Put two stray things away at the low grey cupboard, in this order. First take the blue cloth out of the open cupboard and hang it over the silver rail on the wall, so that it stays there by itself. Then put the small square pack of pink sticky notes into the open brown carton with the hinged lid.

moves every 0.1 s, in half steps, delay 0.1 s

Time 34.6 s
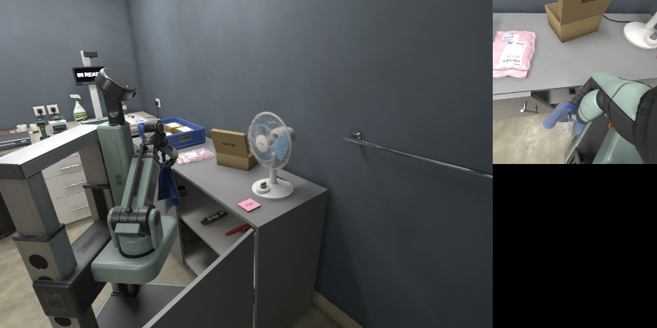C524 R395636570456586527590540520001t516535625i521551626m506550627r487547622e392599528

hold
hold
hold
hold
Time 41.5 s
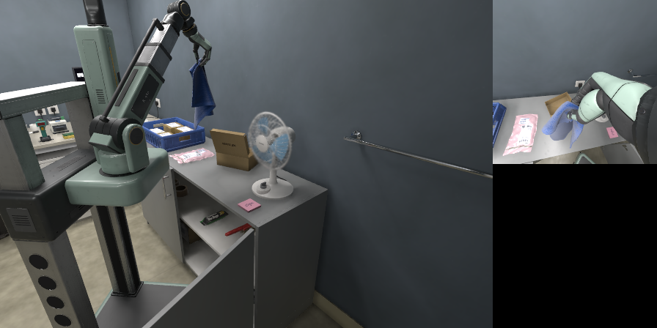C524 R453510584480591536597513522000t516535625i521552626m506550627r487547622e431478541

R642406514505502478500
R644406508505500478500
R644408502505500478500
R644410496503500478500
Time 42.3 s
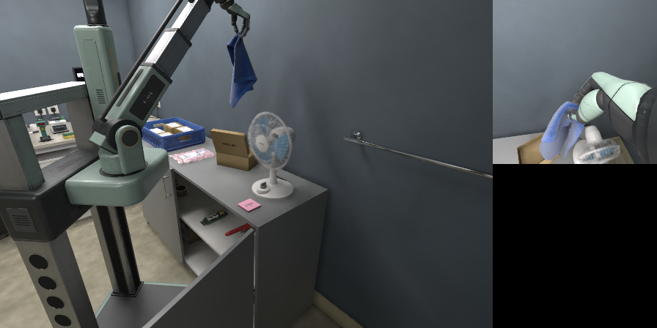C524 R500481585501592539597489522000t516536625i521552626m506550627r487547622e464456542

R650440452499502478500
R651448442499502476500
R649462432499502478500
R647472422497504478500
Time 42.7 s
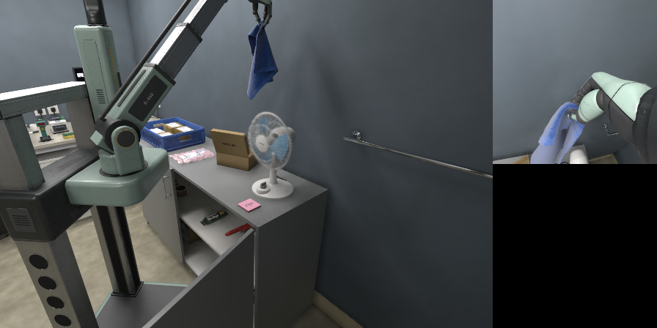C524 R525471578513591539595478521000t516536625i521552626m506550627r487547622e482450536

R646484414497504478500
R642494406495506478500
R638502400495506480500
R634510395495506480500
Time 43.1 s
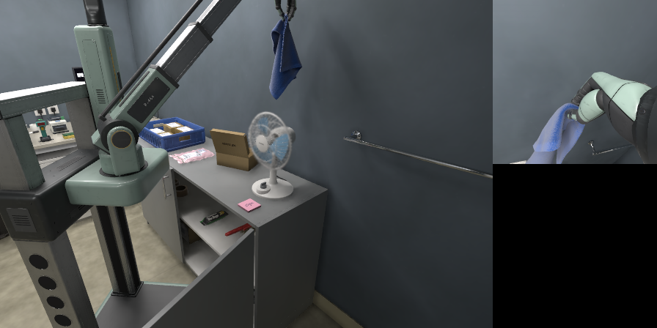C524 R549469564524590536592467520000t516536625i521552626m506550627r487547622e498451526

R631516393495506482500
R627520389495506480500
R625526389493506482500
R625528387493506480500
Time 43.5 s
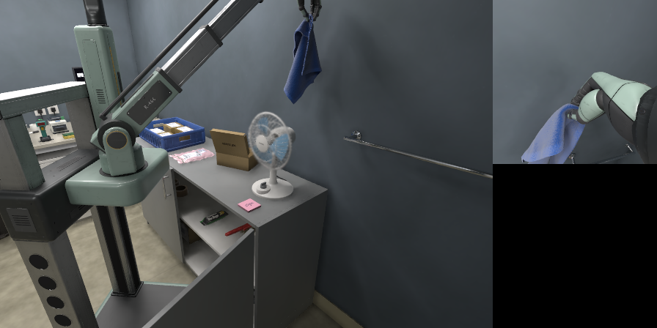C524 R570472546535588533589458519000t516536625i521552626m506550627r487547622e513456512

R625532389493506480500
R625534389495506480500
R625538391495506480500
R625540393495506480500
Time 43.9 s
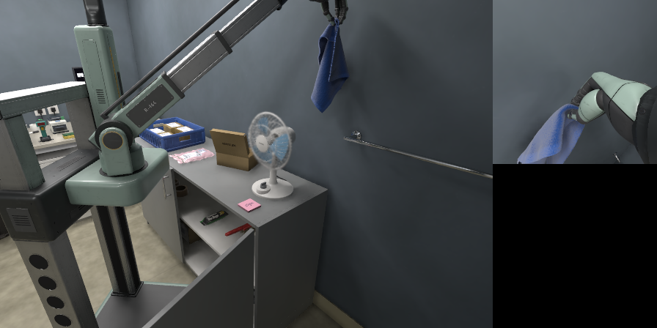C524 R591477528545585528584449518000t516536625i521552626m506550627r487547622e528464499

R624542395493506480500
R624544399493506480500
R620544407495506480500
R614544415495504480500
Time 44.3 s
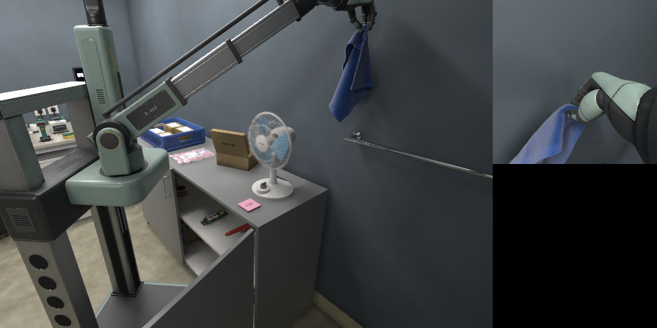C524 R611484511555580524579441518000t516536625i521552626m506550627r487547622e544474487

R605542424495504482500
R595538434495504484500
R582534447497504486500
R572530457497504488500
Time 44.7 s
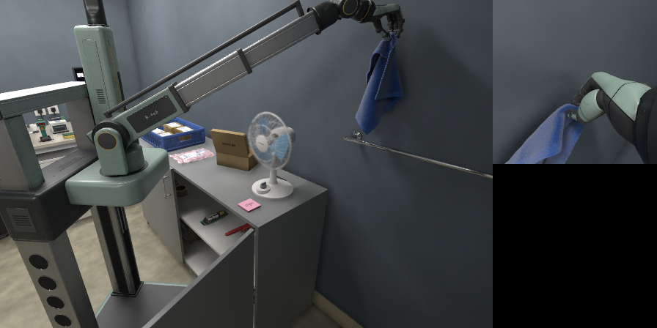C524 R629491499563575520573434518000t516536625i521552626m506550627r487547622e557483478

R557524466499504488500
R547518474
R529512483498502494500
R514504491
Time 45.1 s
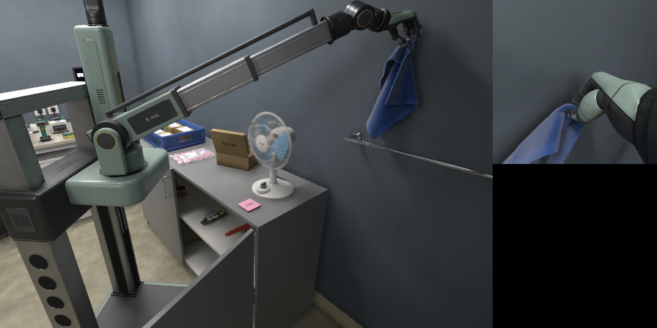C524 R639495494567572518570430517000t516536625i521552626m506550627r487547622e564488475

hold
R500498498
hold
hold
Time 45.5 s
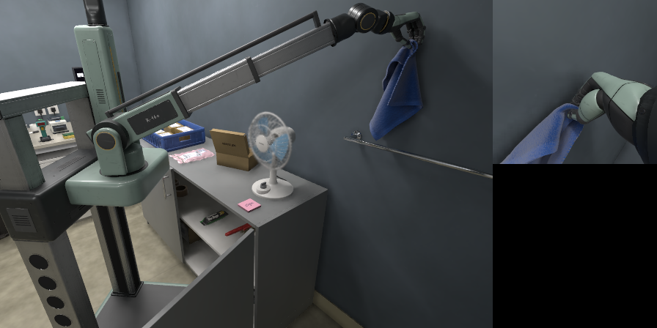C524 R640495493568571517569430518000t516536625i521552626m506550627r487547622e564488475

hold
hold
hold
hold
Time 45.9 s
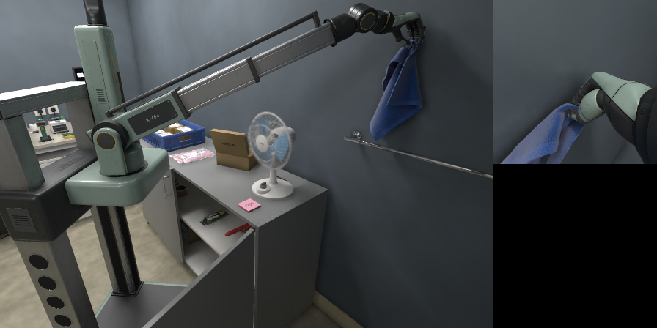C524 R640495493568571517569430518000t516536625i521552626m506550627r487547622e564488475

hold
hold
hold
hold
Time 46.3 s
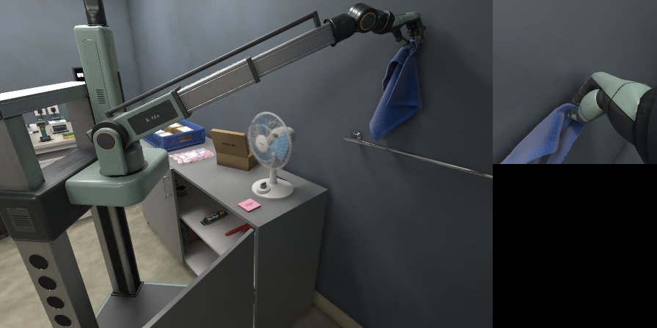C524 R640495493568571517569430518000t516536625i521552626m506550627r487547622e564488475

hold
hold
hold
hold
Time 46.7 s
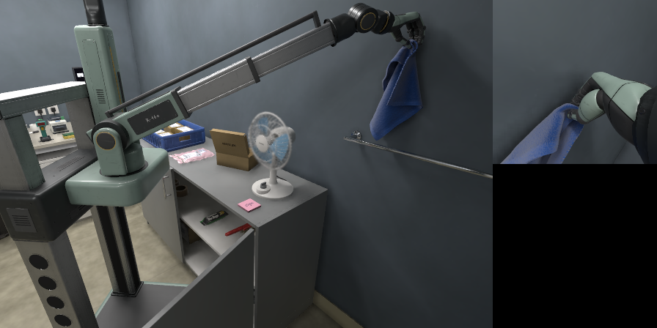C524 R640495493568571517569430518000t516536625i521552626m506550627r487547622e564488475

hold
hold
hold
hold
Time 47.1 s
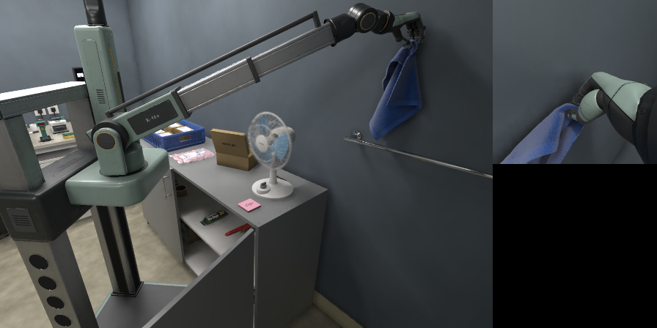C524 R640495493568571517569430518000t516536625i521552626m506550627r487547622e564488475

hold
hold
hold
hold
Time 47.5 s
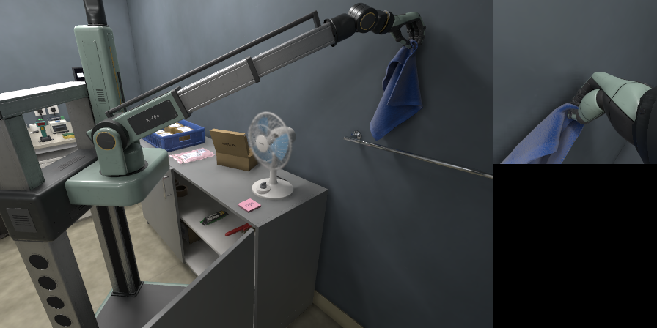C524 R640495493568571517569430518000t516536625i521552626m506550627r487547622e564488475

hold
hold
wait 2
R502506502500510500500
R502518504500518500500
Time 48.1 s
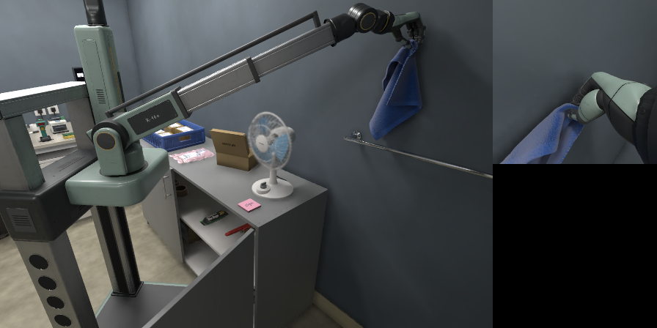C524 R640495493568571517569430518000t516536625i521552626m506550627r487547622e564489475

R502540506500522500500
R502564504500518498500
R500586502
R500600498500502500500
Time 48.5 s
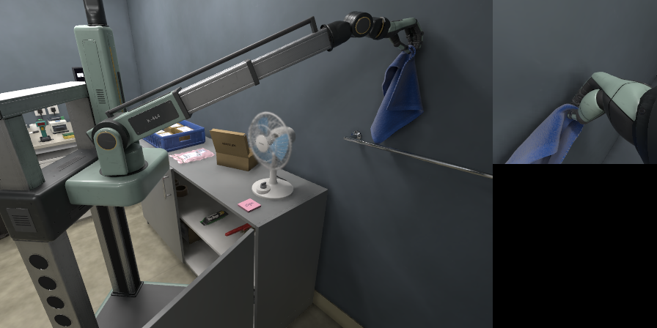C524 R640502494570571510570430510000t516536625i521552626m506550627r487547622e563497480

R498608498500496500500
R498610496500490500500
R498610496500488500500
R498604494500486500500
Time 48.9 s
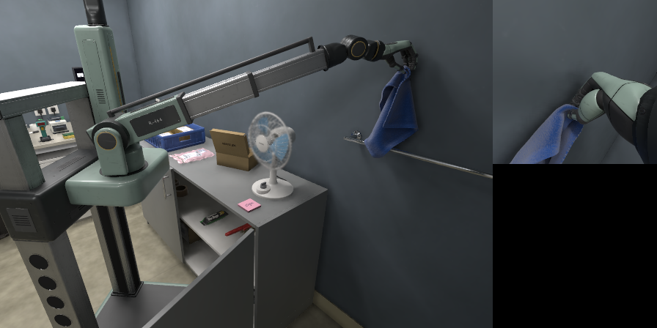C524 R640520494570571512570429512000t516536625i521552626m506550627r487547622e562513479

R498594496500486500500
R498580496500488500500
R500554498
hold
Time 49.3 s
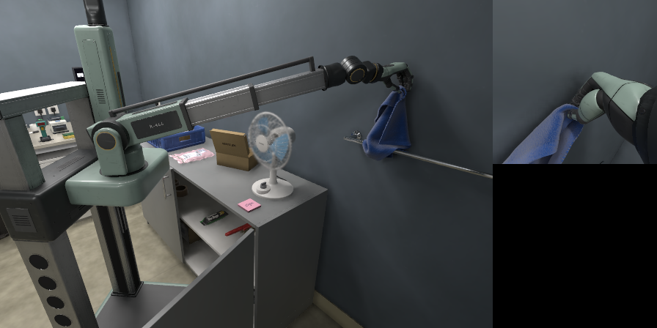C524 R640536494569571517569429517000t516536625i521552626m506550627r487547622e563525475

R500508498
hold
hold
hold
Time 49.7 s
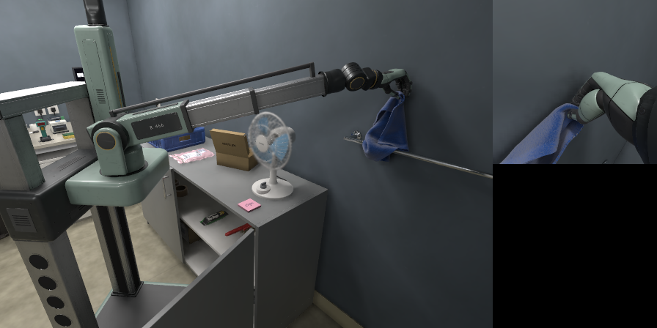C524 R640538494568571517569429517000t516536625i521552626m506550627r487547622e563527475

hold
hold
hold
R496474504500502502500
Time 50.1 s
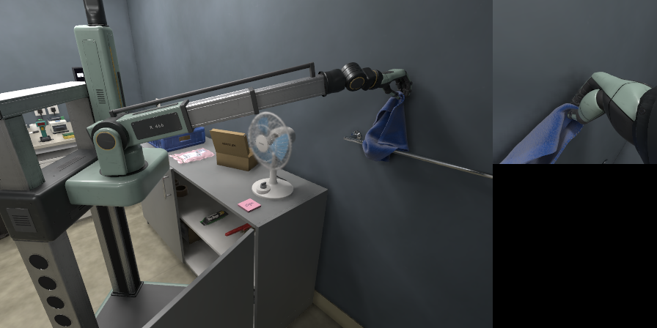C524 R640538494568571517569429517000t516536625i521552626m506550627r487547622e563526475

R490446508500506502500
R483414515500510504500
R479394519500512504500
R479382523500514504500
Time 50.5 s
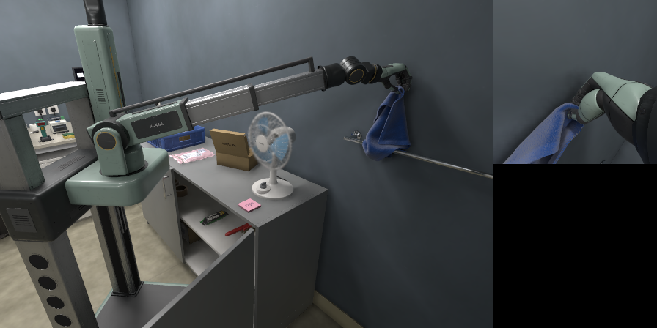C524 R638529495568572515570431515000t516536625i521552626m506550627r487547622e561516479

R479378521500516504500
R477376521500518504500
R477380523500520502500
R475394529498532500500
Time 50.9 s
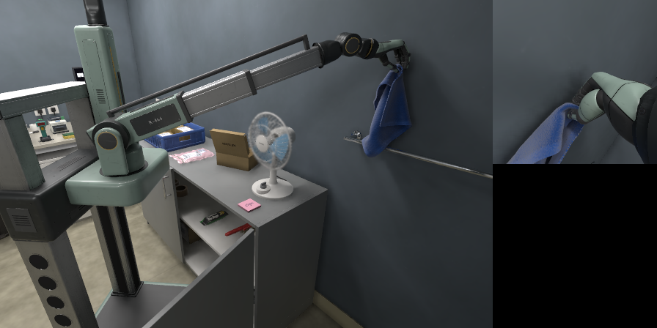C524 R635510499567574509573433509000t516536625i521552626m506550627r487547622e558498487

R475412533498546496500
R474430537498556494500
R477446535498558490500
R481456529498552490500
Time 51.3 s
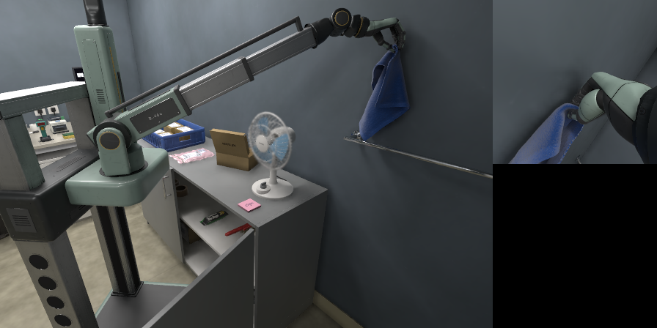C524 R631496504568573492573432492000t516536625i521552626m506550627r487547622e554488504

R485468523498542492500
R491480514498528494500
hold
hold
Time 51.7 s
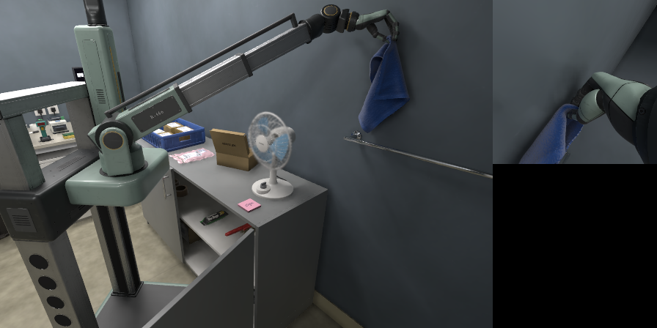C524 R629491507567570476566428477000t515536625i521552626m507551627r487547622e553486516

hold
hold
hold
hold
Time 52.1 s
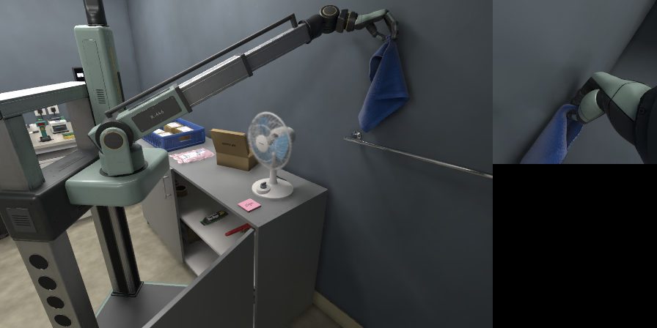C524 R629491507567569475565428476000t515536625i521552626m507551627r487547622e553486516

hold
R500500494
hold
hold
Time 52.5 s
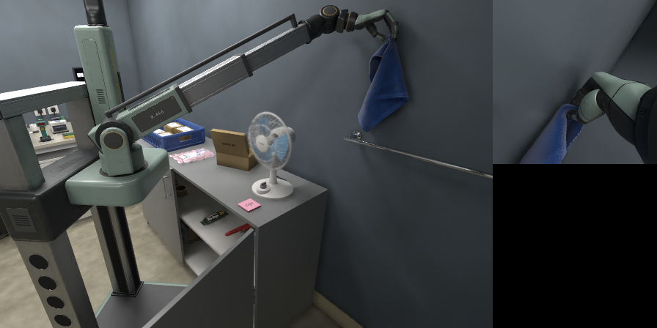C524 R629491507567569475565428476000t515536625i521552626m507551627r487547622e553486516

hold
hold
hold
hold
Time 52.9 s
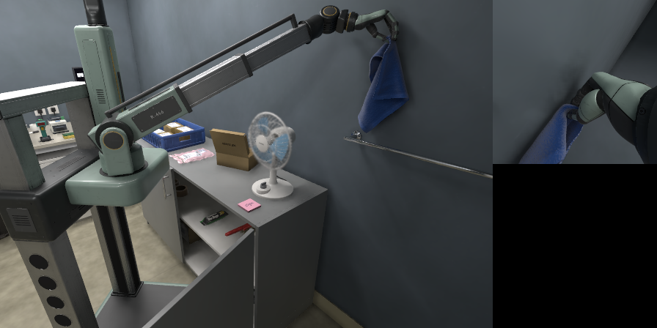C524 R629491507567569475565428476000t515536625i521552626m507551627r487547622e553486516

hold
hold
hold
hold
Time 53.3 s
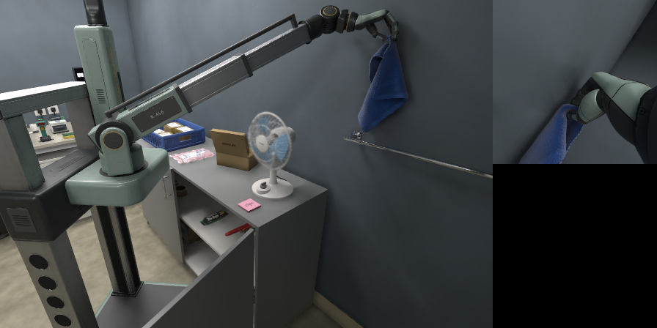C524 R629491507567569475565428476000t515536625i521552626m507551627r487547622e553486516

hold
hold
R511522486502500500500
R521548475
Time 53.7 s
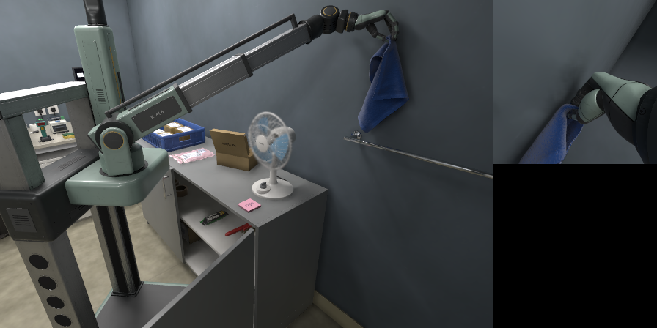C524 R629491507567569475565428476000t515536625i521552626m507551627r487547622e554486515

R534576463
R538588458502498500500
R538596456502496502500
R536596453502494502500
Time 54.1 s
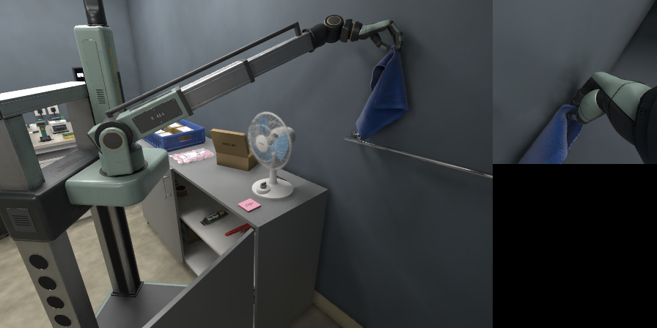C524 R634503501567570476565428476000t515536625i521552626m507551627r487547622e558498510

R534598455500492502500
R532598457500488502500
R523600467500476502500
R515600477500464502500
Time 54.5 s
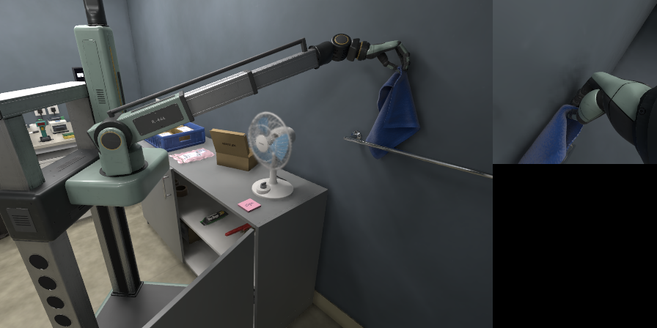C524 R639519495568571479568429479000t515536625i521552626m506551627r487547622e562512501

R505596484502456500500
R500590490502452500500
R498578492502456500500
R498562492500462498500
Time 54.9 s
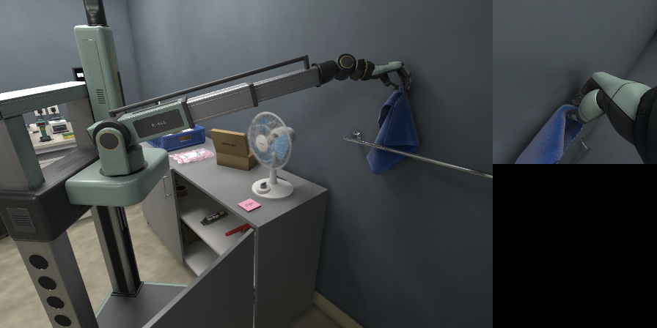C524 R641536493570571496571430496000t516536625i521552626m506550627r487547622e561526488

R498540494500476498500
hold
hold
R500500500502498500500
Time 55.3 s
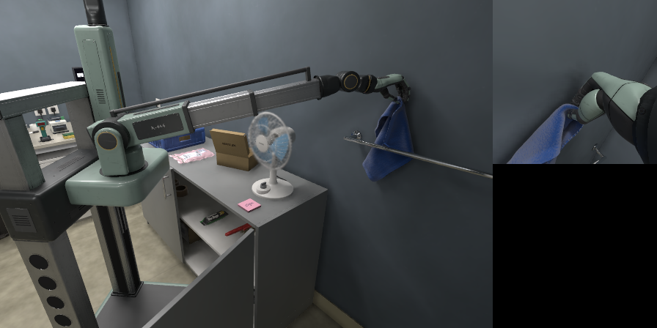C524 R640542493571571505570429505000t516536625i521552626m506550627r487547622e561531482

R500498500
hold
hold
hold
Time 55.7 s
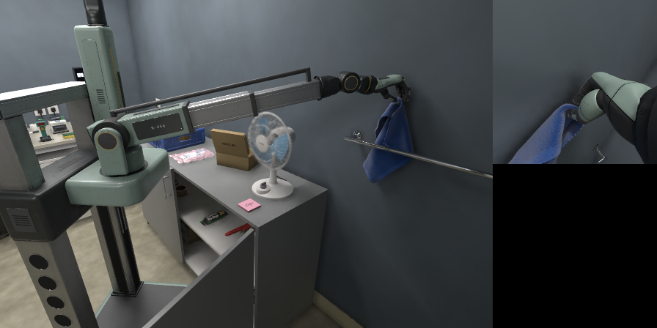C524 R641542493571571506570429505000t516536625i521552626m506550627r487547622e561531482

hold
hold
hold
R500498500
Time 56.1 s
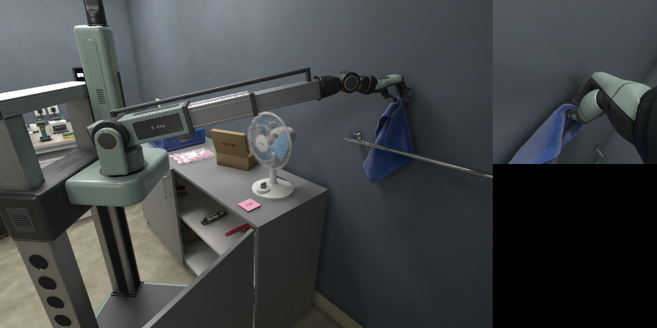C524 R640542493571571506570429505000t516536625i521552626m506550627r487547622e561531482

hold
hold
hold
hold
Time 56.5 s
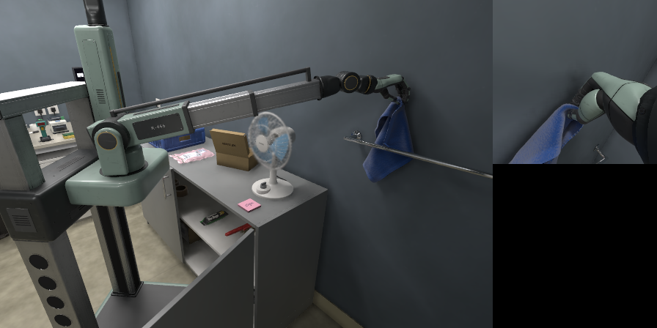C524 R641542493571571506570429505000t516536625i521552626m506550627r487547622e561531482

hold
R498516498500490502500
R498534496500480502500
R498556492498470500500
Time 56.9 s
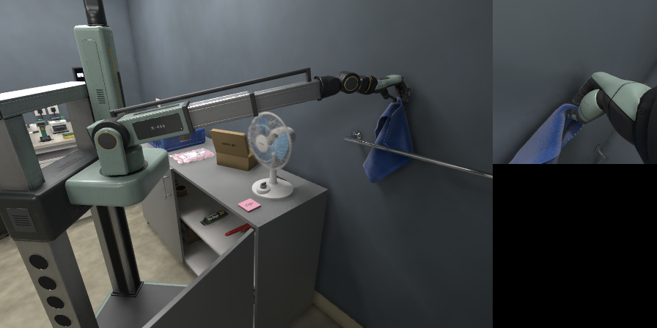C524 R640545493570571509571430508000t516536625i521552626m506550627r487547622e562532481

R499566488500464500500
R499570488500462500500
R498572490500460500500
R498572490500458498500
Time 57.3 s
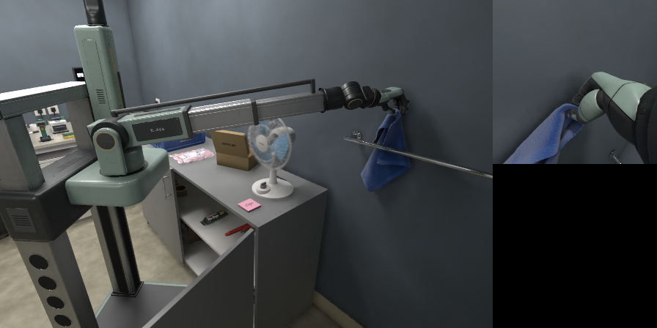C524 R640556492566572522568430523000t516536625i521552626m506550627r487547622e564542471

R493570486500460498500
R475554473500468498500
R456534458500478500500
R442518448500488500500
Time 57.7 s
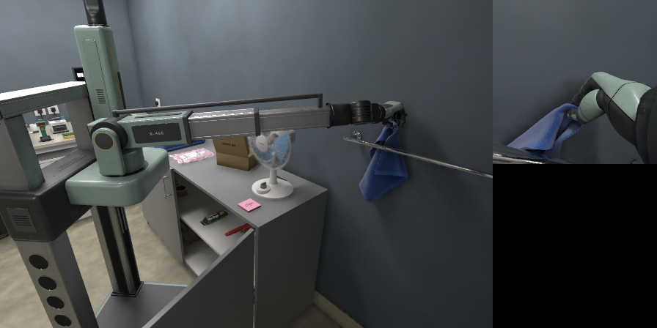C524 R637566489561571534562430535000t517536625i521553626m506550627r487547622e565551460

R436512445
R436520445
R438530449
R442542452
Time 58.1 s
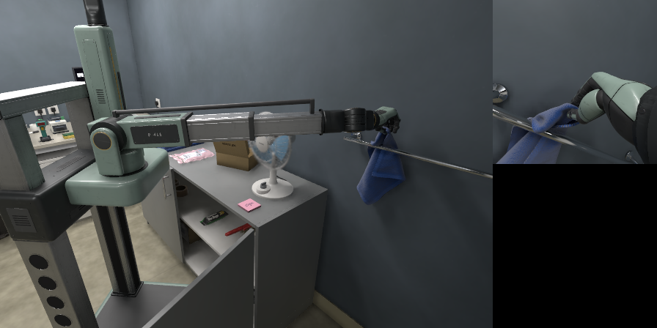C524 R626569481561571536561430537000t517536625i521553626m506550627r487547622e556554452

R448550454
R459560464
R471566473
R483570483
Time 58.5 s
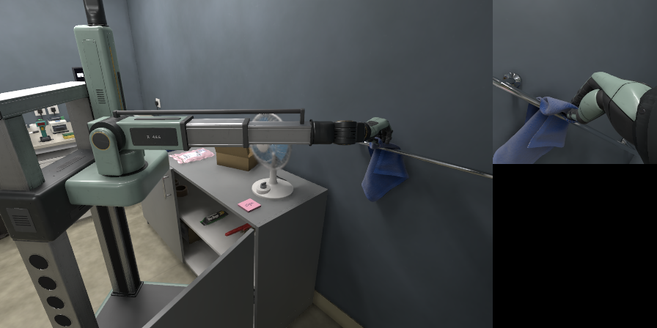C524 R619579475561571536561430537000t517536625i521553626m506550627r487547622e549562446

R490568490
R498564498
R504562502
R512560508
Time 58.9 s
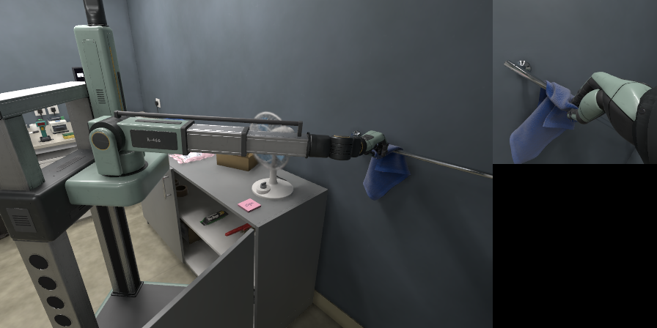C524 R618590474561571536561430537000t517536625i521553626m506550627r487547622e548572446

R515560513
R517558515
R517558515
R515558513
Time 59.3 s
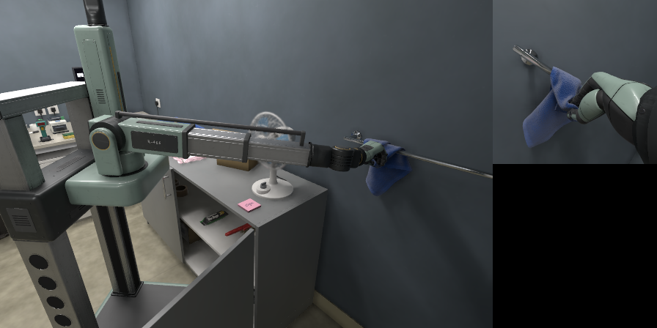C524 R621599476561571536561430537000t517536625i521553626m506550627r487547622e550580447

R514560509
R510554506
R506546504
R504530502
